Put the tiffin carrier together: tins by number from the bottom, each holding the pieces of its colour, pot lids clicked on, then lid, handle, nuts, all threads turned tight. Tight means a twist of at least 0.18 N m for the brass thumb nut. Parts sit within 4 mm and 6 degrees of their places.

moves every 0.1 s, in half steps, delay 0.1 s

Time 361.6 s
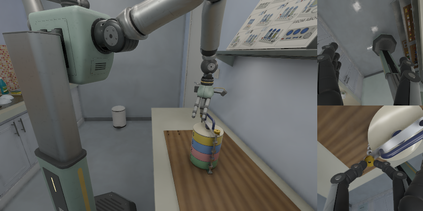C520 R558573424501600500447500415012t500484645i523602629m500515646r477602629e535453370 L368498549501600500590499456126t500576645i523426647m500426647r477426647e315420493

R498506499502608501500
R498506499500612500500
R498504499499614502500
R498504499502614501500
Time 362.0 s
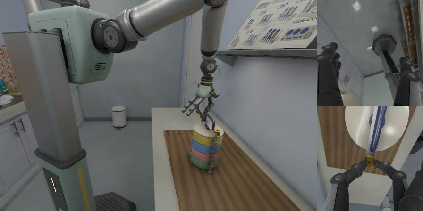C520 R557573424500600500401500488012t500484645i523602629m500514646r477602629e536458367 L368498549501600500590499456126t500576645i523426647m500426647r477426647e315420493

R498506499502614501500
R498504499502614501500t500499501m500500501
R499504497500610500500
R499506497500604500500
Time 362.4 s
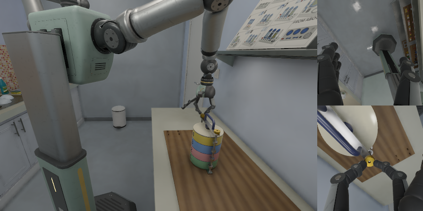C520 R558573424500600500418500558012t500484645i523602629m500514646r477602629e536460365 L368498549501600500590499456126t500576645i523426647m500426647r477426647e315420493

R499506497500566500500
hold
hold
Rm500501501
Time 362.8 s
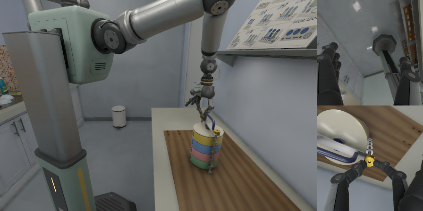C520 R558573424501600500446501584012t500484645i523602629m500514646r477602629e536462365 L368498549501600500590499456126t500576645i523426647m500426647r477426647e315420493

R497504496501502503500
R497496496
R497490496500494500500
R496490498499454497500
R496492498500414500500
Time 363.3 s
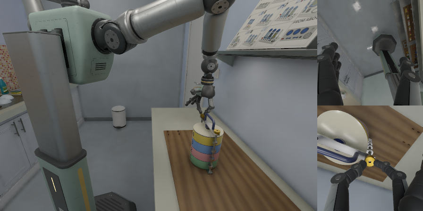C520 R558572424500600500445500583014t500483645i523602629m500515647r477602629e536462364 L368498549501600500590500456126t500576645i523426647m500426647r477426647e315420493

R496496498500396500500m500499499
R496498498498392499500
R496498498498392499500t500501499
R499498497500388500500
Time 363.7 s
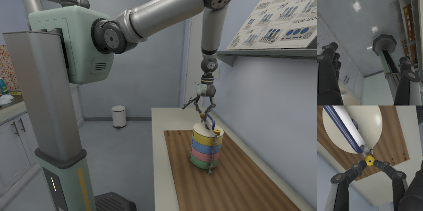C520 R557571424500600499401500515013t500483645i523602629m500514647r477602629e535458366 L368498549501600500590500456126t500576645i523426647m500426647r477426647e315420493

R497498496500390500500
R497498496500392500500
R497498496500390500500e498478517
R499500497501396498500
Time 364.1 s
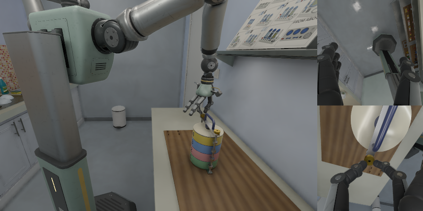C520 R558572424500600500416500445012t500484645i523602629m500514646r477602629e535455368 L368498549501600500590500456126t500576645i523426647m500426647r477426647e315420493

R498508499501436498500
R498514499500486500500
R498510499500544500500
R498504499500588500500t500499501
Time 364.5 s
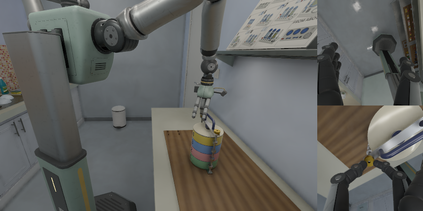C520 R558573424500600500447500415011t500485644i523602629m500515646r477602629e535454370 L368498549501600500590499456126t500576645i523426647m500426647r477426647e315420493

R496504498500608500500t500498501
R499504497502612501500
R499504497502612501500t500498501
R499504497499614502500t500497502
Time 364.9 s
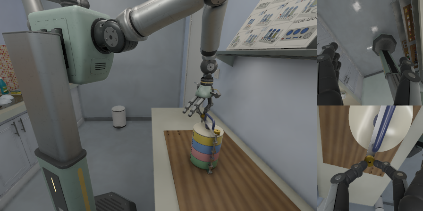C520 R558573424500600500405501468012t500485644i523602629m500515646r477602629e535457367 L368498549501600500590499456126t500576645i523426647m500426647r477426647e315420493

R498504499499614502500
R498504499500610500500
R497504496502612501500
R497502496502606501500t500496502m500499501
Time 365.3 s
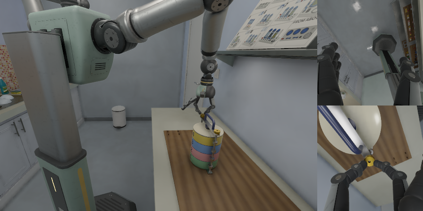C520 R558573424501600500418501558012t500485645i523602629m500515646r477602629e536461365 L368498549501600500590499456126t500576645i523426647m500426647r477426647e315420493

R497496496499566502500
R497488496499518502500
R497488496500458500500m500500499
R496494498500412500500t500501499
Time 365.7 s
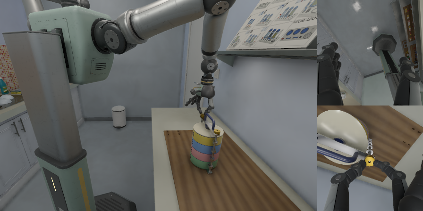C520 R558572424500600500445500584014t500482646i523602629m500514647r477602629e536462364 L368498549501600500590500456126t500576645i523426647m500426647r477426647e315420493

R495498497500394500500
R496498498500390500500t500502499
R496498498498390499500
R497498496498392499500
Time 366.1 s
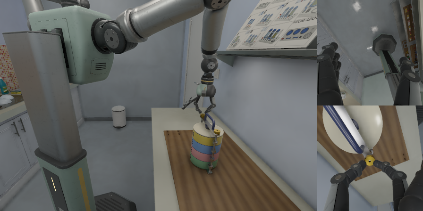C520 R558572424500600500403500524013t500483645i523602629m500514646r477602629e535459366 L368498549501600500590500456126t500576645i523426647m500426647r477426647e315420493

R497498496500392500500e497478514
R499498497500392500500
R499498497500390500500
R498498499501400498500
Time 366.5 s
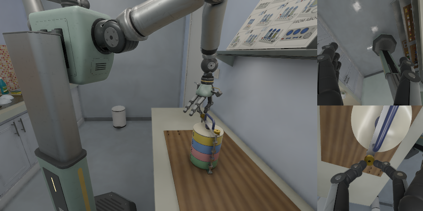C520 R558572423500600499417499444013t500483645i523602629m500514646r477602629e535454369 L368498549501600500590500456126t500576645i523426647m500426647r477426647e315420493

R498508499501436498500
R499514497500486500500
R499510497500544500500
R496504498502588501500m500500501
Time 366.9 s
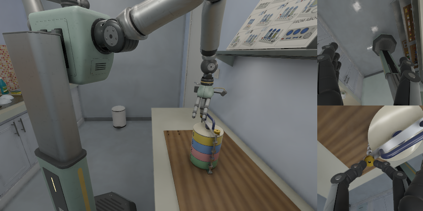C520 R558573424500600500447500415013t500484645i523602629m500515646r477602629e535454370 L368498549501600500590499456126t500576645i523426647m500426647r477426647e315420493

R496504498502608501500
R498504499500612500500
R498504499500614500500
R498504499502612501500
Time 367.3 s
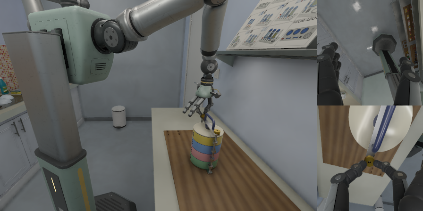C520 R558573424500600500405500468013t500484645i523602629m500514646r477602629e535457368 L368498549501600500590499456126t500576645i523426647m500426647r477426647e315420493

R498504499502614501500t500500499
R498504499499612502500
R499504497499614502500
R499504497500604500500t500501500
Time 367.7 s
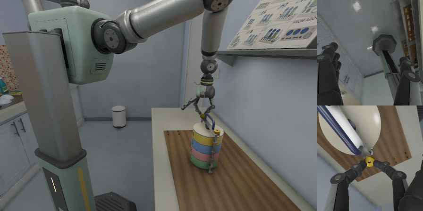C520 R558573424500600500413500549013t500483645i523602629m500514646r477602629e536461365 L368498549501600500590499456126t500576645i523426647m500426647r477426647e315420493

R499504497500566500500m500501501
hold
hold
R499504497500502500500
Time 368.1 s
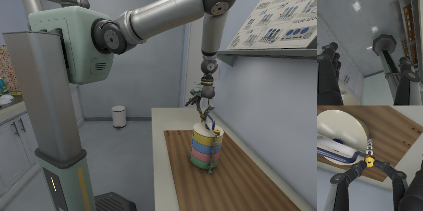C520 R558573424500600500446500584013t500484645i523602629m500514646r477602629e536463365 L368498549501600500590499456126t500576645i523426647m500426647r477426647e315420493

hold
R497496496
R497488496500494500500
R498490499500454500500
R496494498501412498500
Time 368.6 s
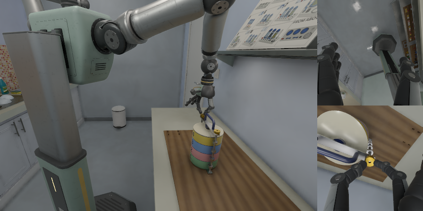C520 R558572424500600500441500581013t500484645i523602629m500515647r477602629e536461365 L368498549501600500590500456126t500576645i523426647m500426647r477426647e315420493

R495498497501394498500
R495498496498390499500m500499499
R498498499498390499500
R498498499500390500500
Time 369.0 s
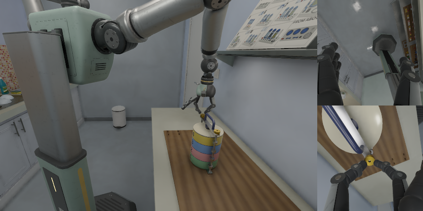C520 R557572424500600500401500514012t500484645i523602629m500515647r477602629e535458366 L368498549501600500590500456126t500576645i523426647m500426647r477426647e315420493

R499498497500392500500
R497498496498390499500e499478515
R497498496500390500500
R499498497500398500500
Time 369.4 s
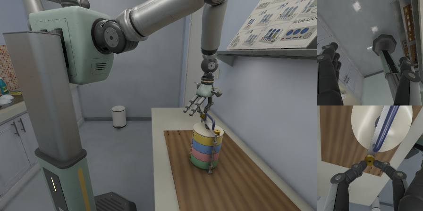C520 R558572423500600499423499436012t500484645i523602629m500514646r477602629e535453369 L368498549501600500590500456126t500576645i523426647m500426647r477426647e315420493

R498506499501438498500
R498514499501486498500
R497510496500544500500
R496504498500588500500
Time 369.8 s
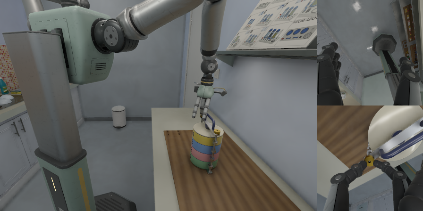C520 R558573424500600500451500413012t500484645i523602629m500514646r477602629e535453370 L368498549501600500590499456126t500576645i523426647m500426647r477426647e315420493

R498504499502608501500t500499501m500500501
R499504497502612501500
R499504497500614500500m500500501
R496504498499612502500
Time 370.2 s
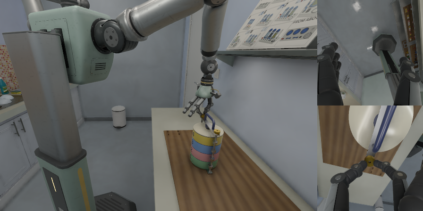C520 R558573424500600500402501478012t500485645i523602629m500514646r477602629e536458367 L368498549501600500590499456126t500576645i523426647m500426647r477426647e315420493

R498504499501612503500
R499504497502612501500
R499504497500612500500t500499500
R497502496499606502500
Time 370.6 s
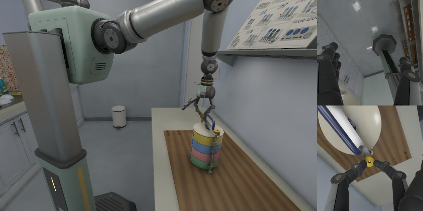C520 R558573424501600500418500558012t500484645i523602629m500515647r477602629e536462365 L368498549501600500590499456126t500576645i523426647m500426647r477426647e315420493

R496494498499564502500t500498501
R497488496500516500500
R498488499500458500500
R496494498500414500500t500501500
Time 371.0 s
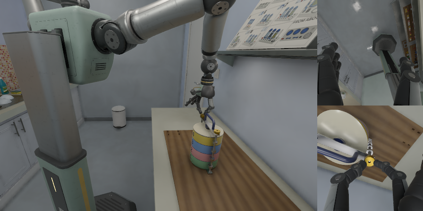C520 R558572424500600500441500580014t500483646i523602629m500515647r477602629e536461364 L368498549501600500590500456126t500576645i523426647m500426647r477426647e315420493

R495498497500396500500
R495498497500390500500t500501499
R497498496500390500500
R499498497501390498500e498478517
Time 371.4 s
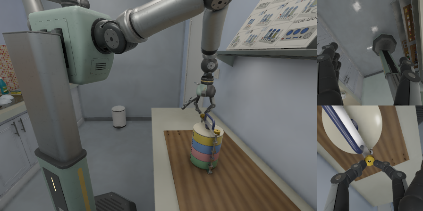C520 R557572424500600500403500525013t500483645i523602629m500515647r477602629e535459366 L368498549501600500590500456126t500576645i523426647m500426647r477426647e315420493

R499498497499392497500
R497498496498392499500
R498498499500390500500
R500498500500398500500
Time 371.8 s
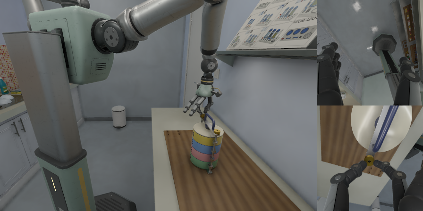C520 R558572423500600499423500436013t500484645i523602629m500515647r477602629e535453369 L368498549501600500590500456126t500576645i523426647m500426647r477426647e315420493

R499508497500436500500
R497514496500486500500
R496510498501544498500
R496506498501590498500
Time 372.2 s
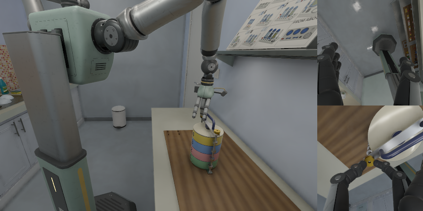C520 R558573423500600499451499413013t500484645i523602629m500514647r477602629e535453371 L368498549501600500590500456126t500576645i523426647m500426647r477426647e315420493

R498506499502608501500
R498506499502610501500m500501500
R498506499502614501500
R498506499502612501500
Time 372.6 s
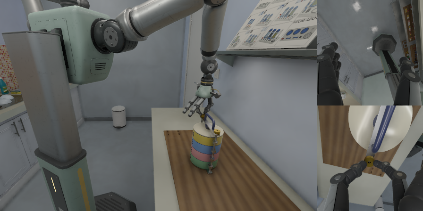C520 R557573424500600500405500468013t500484645i523602629m500514646r477602629e536457368 L368498549501600500590499456126t500576645i523426647m500426647r477426647e315420493

R498504499500612500500
R498504499499612502500t500500501
R498504499502612501500m500500501
R498504499502604501500
